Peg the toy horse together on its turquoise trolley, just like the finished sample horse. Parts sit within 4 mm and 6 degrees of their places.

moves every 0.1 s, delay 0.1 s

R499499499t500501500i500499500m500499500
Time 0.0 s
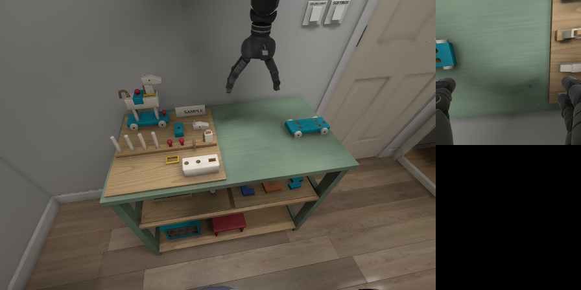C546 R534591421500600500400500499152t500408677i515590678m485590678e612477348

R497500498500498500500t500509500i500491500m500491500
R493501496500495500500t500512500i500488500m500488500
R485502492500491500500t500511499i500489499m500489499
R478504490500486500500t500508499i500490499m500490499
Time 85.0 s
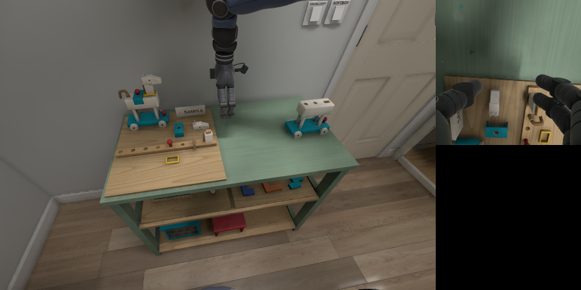C546 R504610415500600499517499401079t500449677i515550678m485550678e597493363

R444504495e455508514
R444504496e454508512
R444504496e453508510
R445508496e453511509
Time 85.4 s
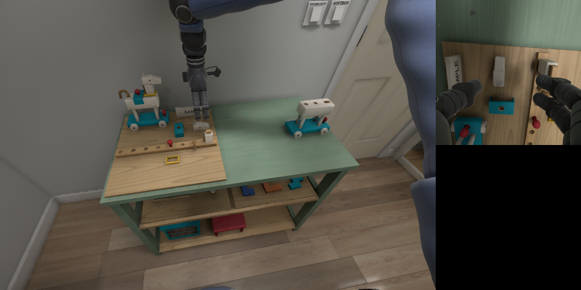C546 R481612414501600499516499401079t500449677i515550678m485550678e577495369

R448514496e455516509
R457520496e462518508
R471526497
R485526498
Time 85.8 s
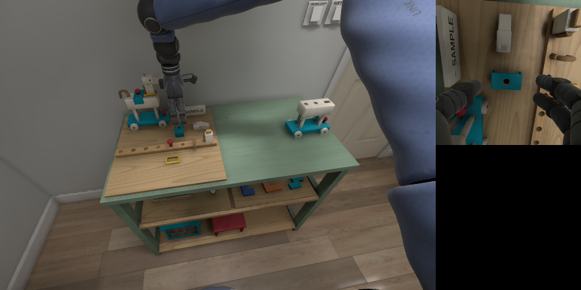C546 R462618413501600499516499401079t500449677i515550678m485550678e558500372

R495519499501500501500
R499510499
hold
hold
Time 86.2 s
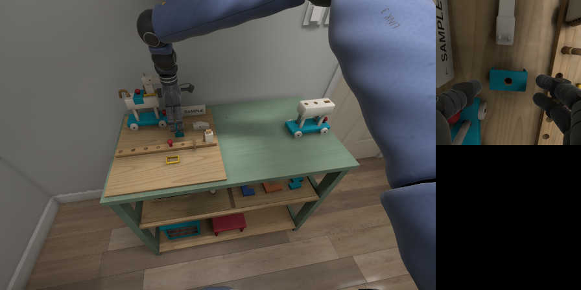C546 R459627413500600500516500401079t500449677i515550678m485550678e554505374

hold
R499502499
R500505500
R500511500
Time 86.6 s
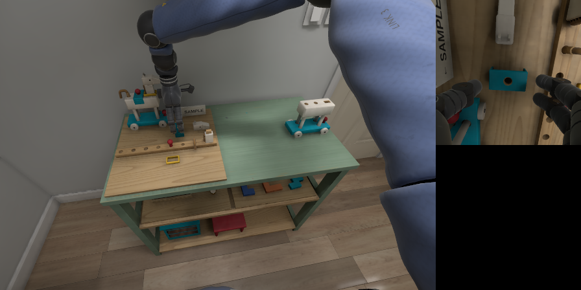C546 R459628413500600500516500401079t500449677i515550678m485550678e555506374

R499515499501500500500
R499517499
R499515499
R500510499
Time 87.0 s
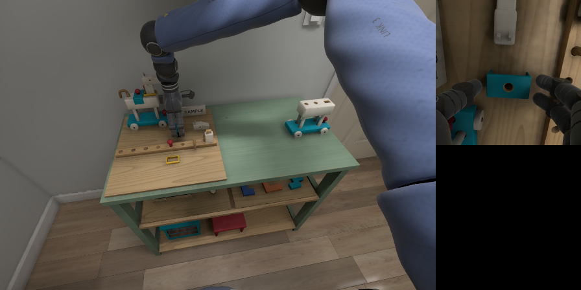C546 R459633413500600500516500401079t500449677i515550678m485550678e554510376

R500507499
hold
hold
Rt500504499i500496500m500496499
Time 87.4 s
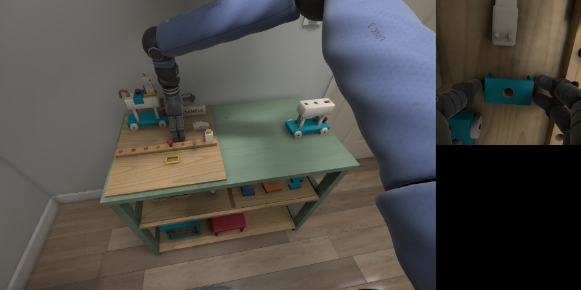C546 R459637413500600500516500401079t500449677i515550678m485550678e554512376

Rt500505498i500495499m500495498
Rt500505497i500495498m500495497
R499499499t500506493i500494493m500494493
Rt500505493i500495493m500495493
Rt500504493i500496492m500495492
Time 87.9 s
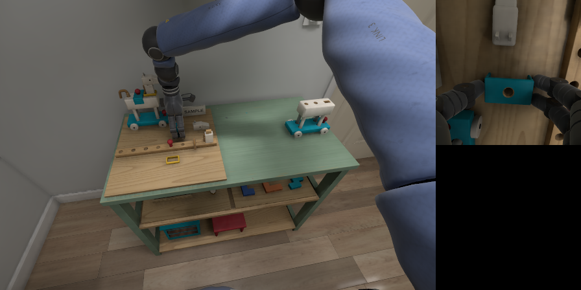C546 R459637413500600500516500401066t500455673i515544675m485543674e554512376

Rt500502501i500500502m500499502
Rt500506502i500497503m500497503
Rt500509501i500495503m500495503
Ri500493500m500493500
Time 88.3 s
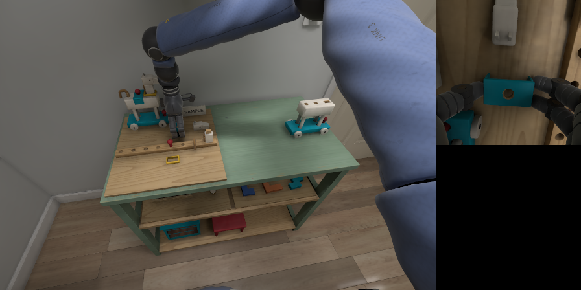C546 R459637413500600500516500401064t500456670i515543673m485543672e554512376

R499498499t500509498i500492498m500492498
R499494499
R500487499t500509497
R505476499
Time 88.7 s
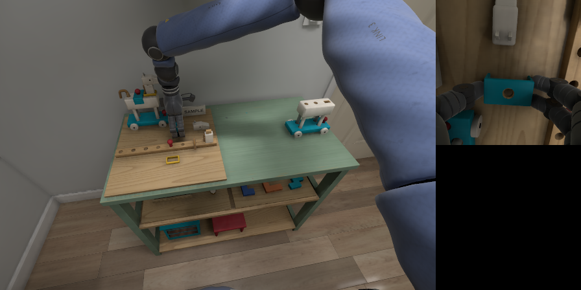C546 R459637413500600500516500401062t500457671i515542673m485542672e554512376

R512468500e510480494
R527467502499500499500
R540472502
R550479503
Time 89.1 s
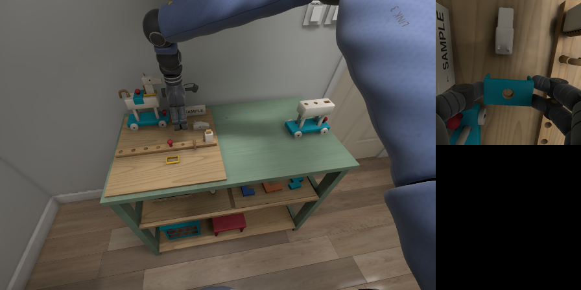C546 R465625413500600500516500401062t500457670i515542673m485541672e560504374

R554485502498500500500
R556487503e544491491
R555488503498500499500e541490489
R554487502498500499500e540492488
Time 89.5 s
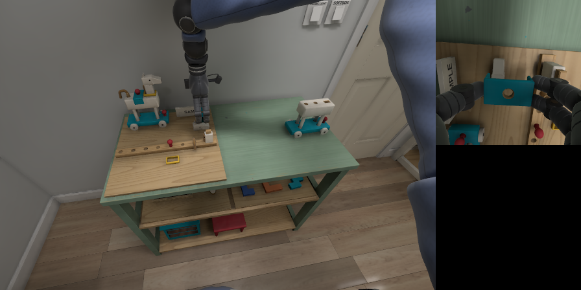C546 R487618414500600499516499401062t500457670i515542673m485541672e580499370

R554487502498500499500e540494487
R555488502498500499500e540495486
R555487503e538495485
R555487503499500499500e536495484
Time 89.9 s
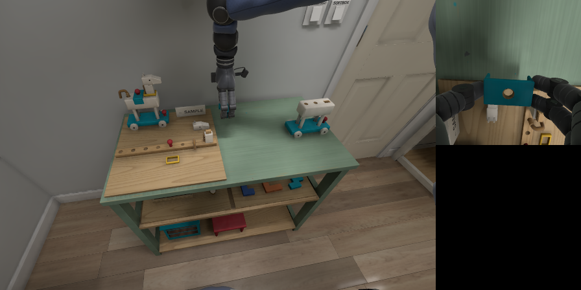C546 R511613416500600496516496401062t500457670i515542673m485541672e599495363

R555488502498500499500e534496484
R554487503498500499500e533496483
R554487503e531497483
R554487503499500499500e530497482
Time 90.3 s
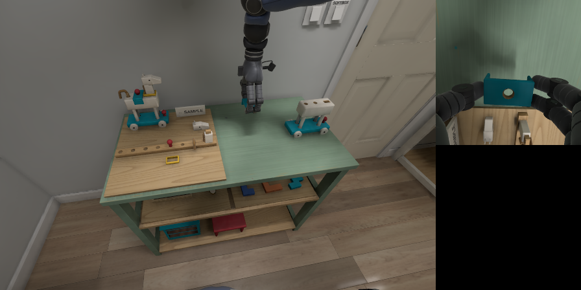C546 R534608417501600494516494402062t500457670i515542673m485541672e615492356

R555487502498500499500e526495482
R554487502e518484479
R555487502499500498500e516483479
R554486502499500499500e518491482
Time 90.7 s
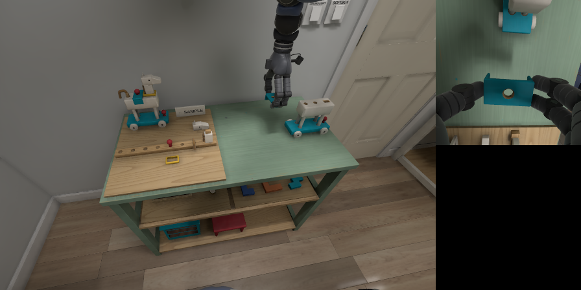C546 R558603418501600492516492402062t500457670i515542673m485541672e627488346

R555487503498500499500e519497484
R555488503e518499486
R553489503499500499500e516500487
R546494502499500499500e513502491
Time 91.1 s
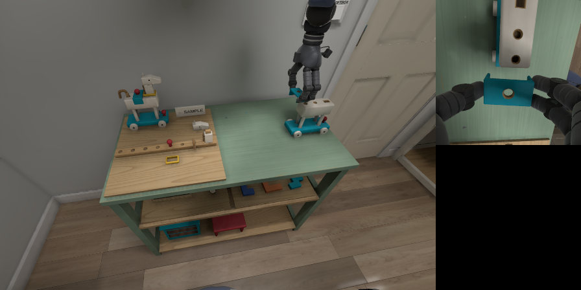C546 R582599420501599490516490402062t500457670i515542673m485541672e636484338

R537499501e509504495
R522504500
R510507500
R502505500
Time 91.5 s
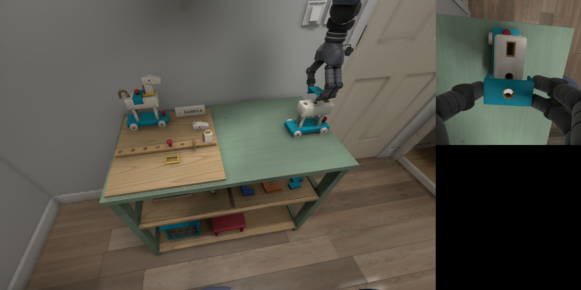C546 R598598421501599489516489402062t500457670i515542673m485541672e641485333

R499501499500500499500
hold
R499498498500500499500
hold
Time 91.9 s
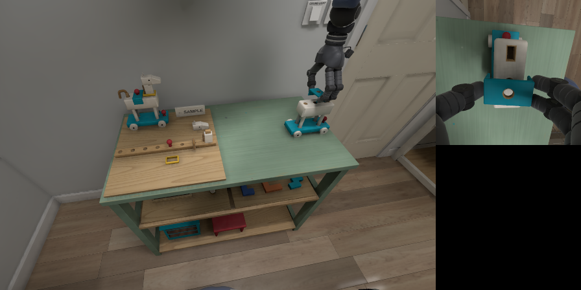C546 R599600421502599489516488402062t500457670i515542673m485541672e641486334

R500503499499500501500
R500507498498500502500
R500508498
R499506498
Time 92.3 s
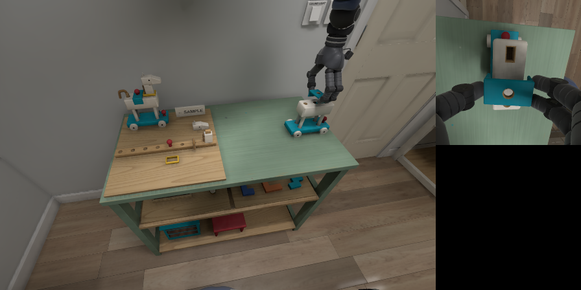C546 R599602421501599487516487402062t500457670i515542673m485541672e641487335

R499502497
R500500495
R500499495502500501500
R500500496504500501500
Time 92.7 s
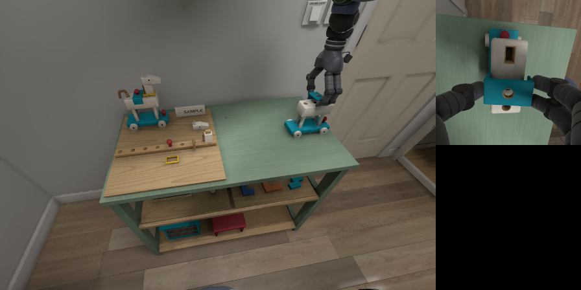C546 R600604420501599487517487402062t500457670i515542673m485541672e642488334

R500501497506500501500
R499503497508500501500
R499505498507500501500
R499506500504500501500
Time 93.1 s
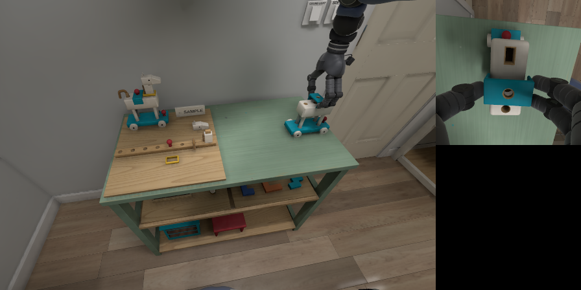C546 R600605419499600495517495402062t500457670i515542673m485541672e649490329

R498507501
R498507500
R499504499
hold
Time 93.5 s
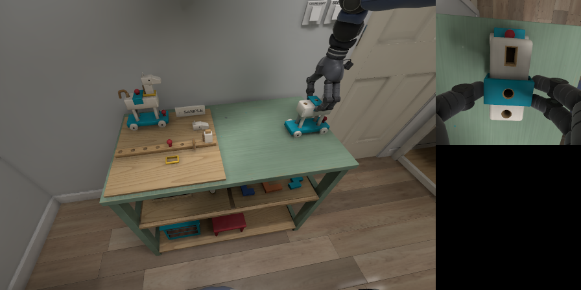C546 R599608419499600498517498401062t500457670i515542673m485541672e651493329

hold
hold
Rt500506499i500495499m500494498
Rt500502500i500498500m500498500
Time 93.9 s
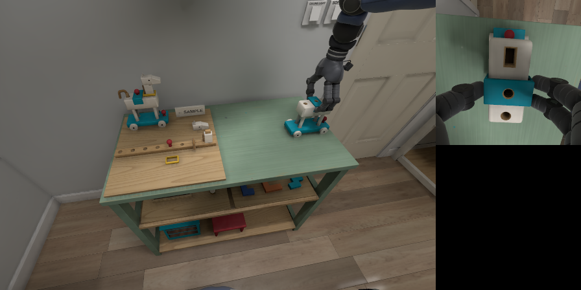C546 R600609419498600498517498401062t500457670i515542673m485541672e651493329

Rt500499501i500501501m500501501
Rt500498503i500502504m500502504
Rt500497505i500503505m500502505
Rt500496505i500504504m500504505
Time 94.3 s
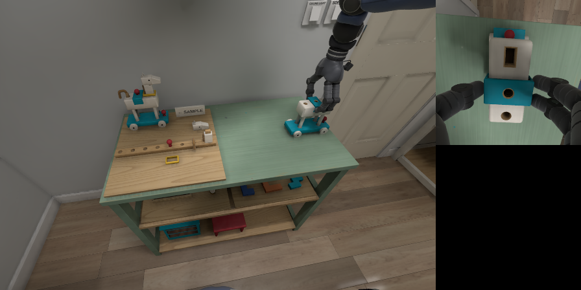C546 R600609419498600498517498401067t500454672i515544675m485544674e651493329

Rt500495503i500504502m500505503
hold
Ri500502500
hold
R499498499
R499494499
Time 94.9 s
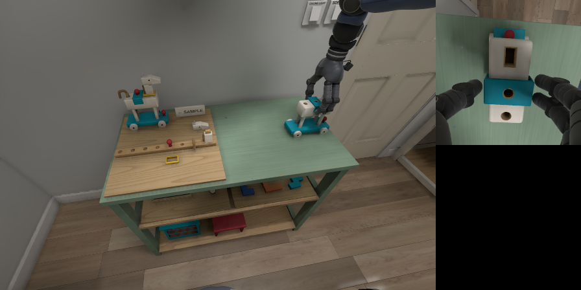C546 R600609419498600498517498401077t500449676i515549678m485549678e651493329

R498488499
R491482497e495491500
R481479495t500504498i500496497m500496497
R466488492t500510491i500488486m500488486
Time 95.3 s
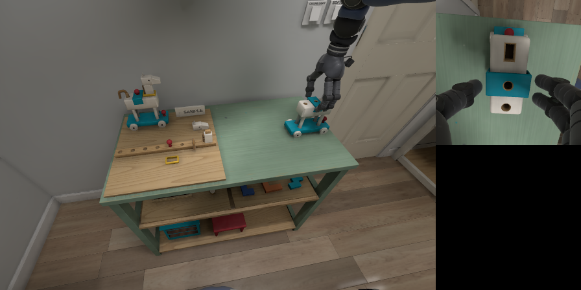C546 R597605419498600498517499401077t500449676i515549678m485549678e651491328

R453501490t500512485i500487483m500487483
R448508489t500513485i500489486m500489486e481500518
R446507488500500500500t500509491i500490494m500490494
R446506487t500506496i500491498m500491498
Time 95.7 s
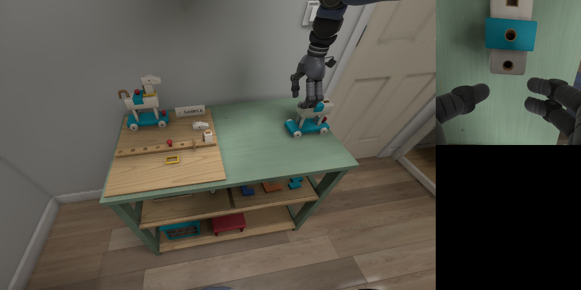C546 R578605415499600498517498401046t500464661i515533661m485533661e644488333

R446506487i500495500m500494500
R446507487t500502500i500497500m500497500e476501520
R446507488501500500500t500495503i500499500e474500520
R446507488t500501499i500497499m500498499e473502521
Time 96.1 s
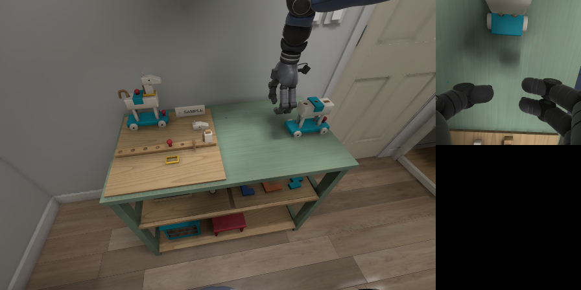C546 R556608410500600498517499401035t500469659i515526660m485526660e634488341

R447507487t500505499i500499500m500500499e472504521
R447507488t500505498i500499500m500498500e470504521
R447507488t500505498i500497499m500497499e468505521
R446507487t500501500i500501500m500501500e466505521
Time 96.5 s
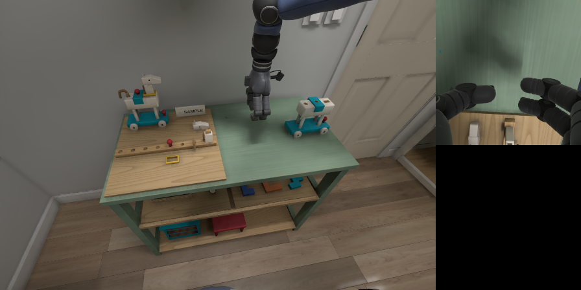C546 R533612405500600499517499401030t500472658i515525660m485525660e621488350

R447508487e465505520
R447507488t500500501m500502501
R446507488
R446507487
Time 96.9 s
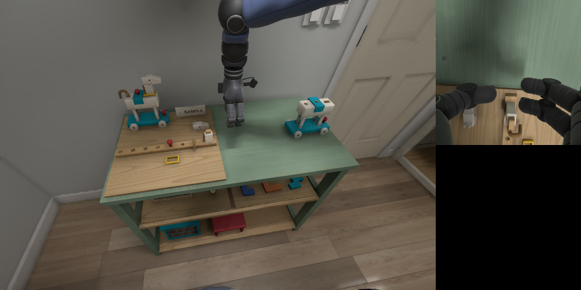C546 R511616400500600499517499401030t500473659i515526660m485525660e605489358

R447507487e458506516
R447507488501501500500e457505514
R446507488e456509514
R446507488e456511513
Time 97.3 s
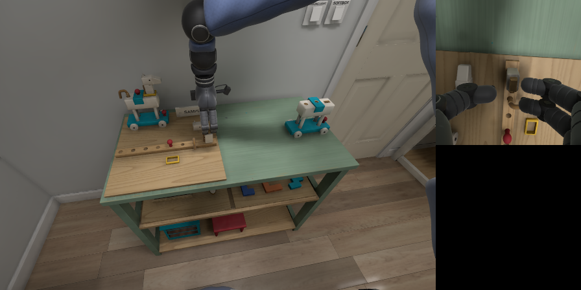C546 R488619396501600500516499401030t500473659i515526660m485526660e586491365

R447507488e455508510
R447507487
R448506488
R455506489
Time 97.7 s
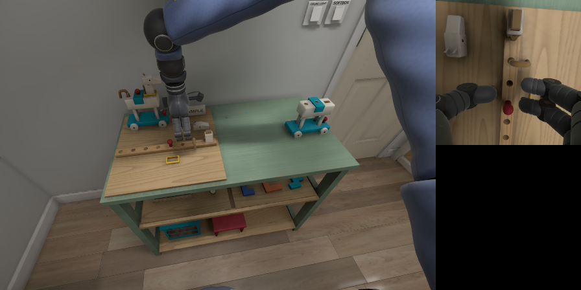C546 R466623391501600500516499401030t500473659i515526660m485526660e566494369

R464505491
R475503494
R485501496
R493500497
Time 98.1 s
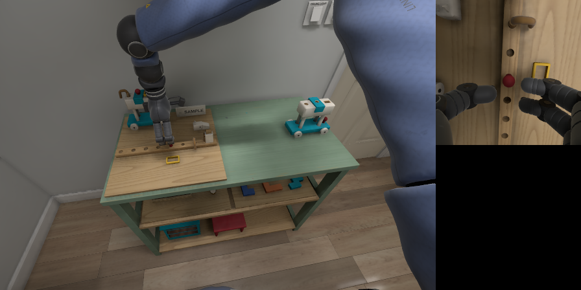C546 R453625388500600500516500401030t500473659i515526660m485526660e553497371

hold
hold
hold
hold
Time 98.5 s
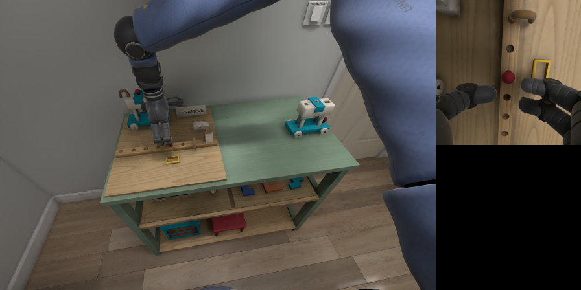C546 R452625388500600500516500401030t500473659i515526660m485526660e551498371

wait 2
R500500500
hold
R499499499
Re498498499
hold
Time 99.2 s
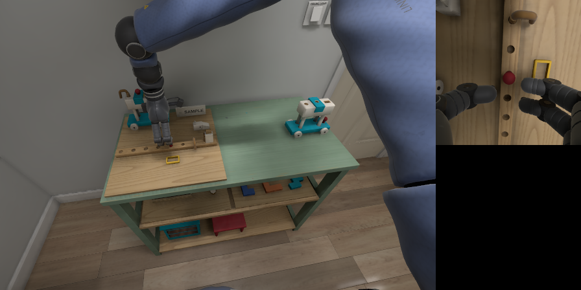C546 R452625388500600500516500401030t500473659i515526660m485526660e551498371

hold
R500502499
R500505500
R500510500
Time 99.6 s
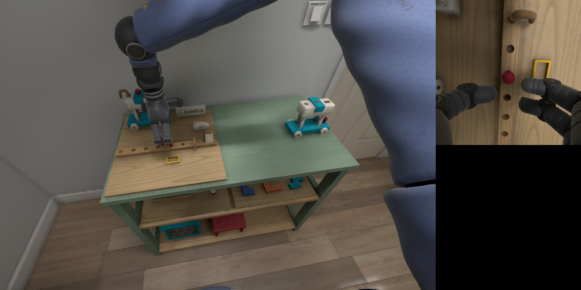C546 R452626388500600500516500401030t500473659i515526660m485526660e551497371

R499514499
R499516498
R499515499
R500511500
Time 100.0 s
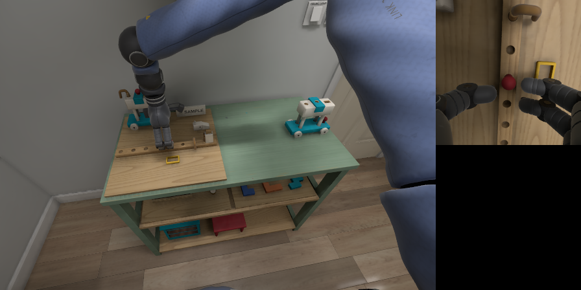C546 R452630388500600500516500401030t500473659i515526660m485526660e550501372

R500507499
hold
hold
R499499499t500505500i500496500m500496500
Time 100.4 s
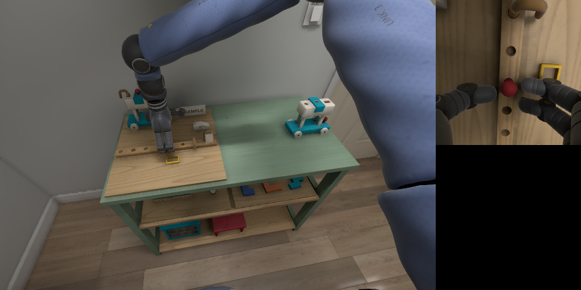C546 R452635388500600500516500401030t500473659i515526660m485526660e550504373

Rt500506500m500495500
Ri500495500m500495500
Rt500503500i500495500m500495500
Rt500502500i500495500m500495500
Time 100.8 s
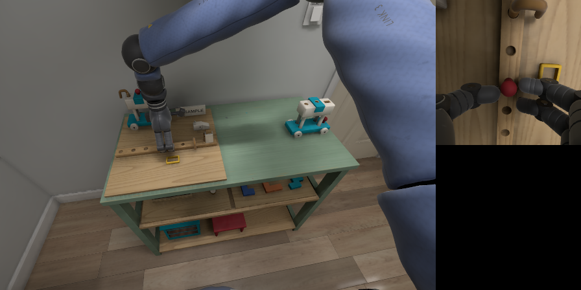C546 R452635388500600500516500401021t500478659i515522660m485521660e550504373

Rt500503500i500495500m500495500
Rt500498500i500501500m500495500
Ri500501500m500495500
Rm500495500
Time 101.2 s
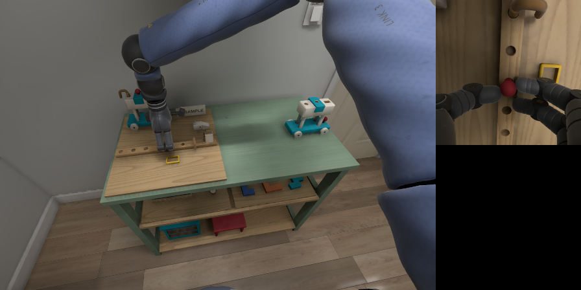C546 R452635388500600500516500401015t500480659i515518660m485516660e550504373

Rm500495500
Rm500495500
Rt500502500i500499500m500500499
Rt500505499i500497499m500499499
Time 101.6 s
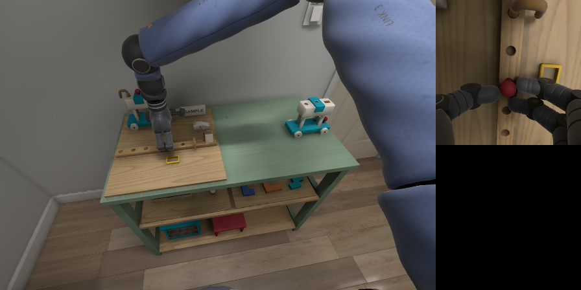C546 R452635388500600500516500401015t500477659i515519660m485510660e550504373

Rt500507500i500495500m500497500
Rt500501500i500499500m500500501
Rt500501499i500498499m500500499
Rt500502498i500497498m500500499
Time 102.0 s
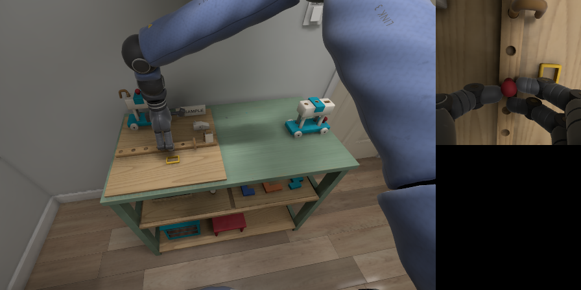C546 R452635388500600500516500401010t500481659i515519661m485508660e550504373

R499494499
R500487499t500504499i500496499m500498500
R501476500
R505468501e507479492
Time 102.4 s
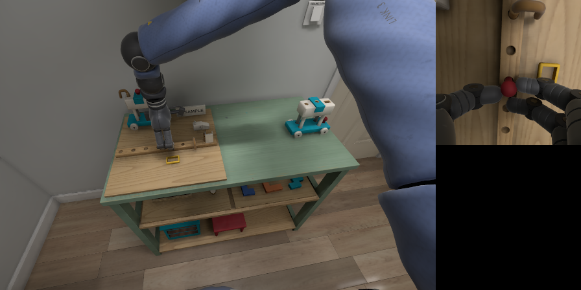C546 R452633388500600500516500401010t500481658i515518660m485508659e550502373

R517463503i500496498e519474490
R531464505e532478491
R544472509e543484492
R551483511
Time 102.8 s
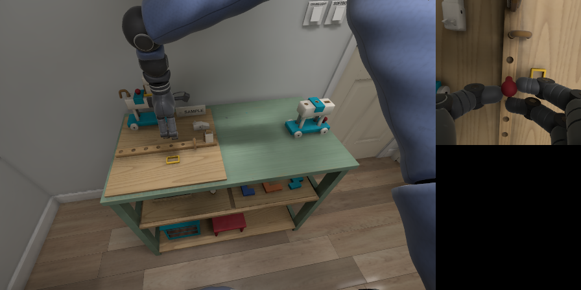C546 R460619389500600500516500401009t500481659i515519661m485507659e559492369

R553489512500500499500
R553489511
R552488511e545493489
R553489510e544493487
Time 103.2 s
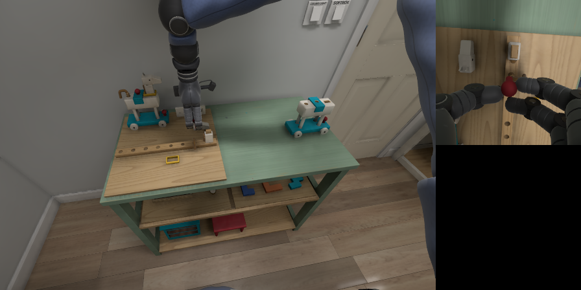C546 R482613394500600500516500401009t500481659i515519660m485507659e580488365

R553489511e544494486
R553489511e543496485
R553489511e541497484
R552489511e540497482
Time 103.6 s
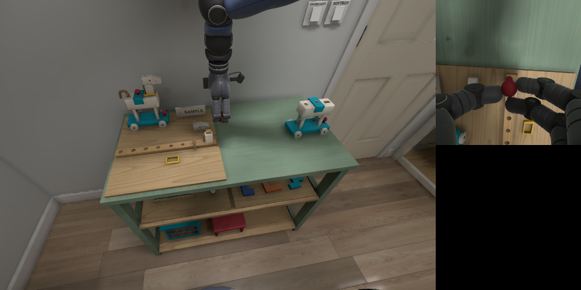C546 R505609399500600500516500401009t500481659i515519660m485507659e599485359

R553488511e538498481
R553488511e537499481
R553488511e535499481
R552488511e533499481
